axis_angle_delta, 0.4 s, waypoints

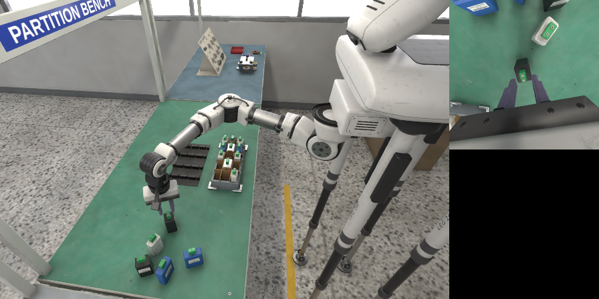R 769 195 116, 1 0 -100, 90 44 0, 31. Base. Camera 459 695 852, 14 -75 -64, -99 -16 -2

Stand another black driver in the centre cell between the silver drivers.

position: -0.1 0.0 -2.4; rotation: 0.95 0.30 0.09 0.1; gripper: 0.0
base: 0.0 0.0 0.0
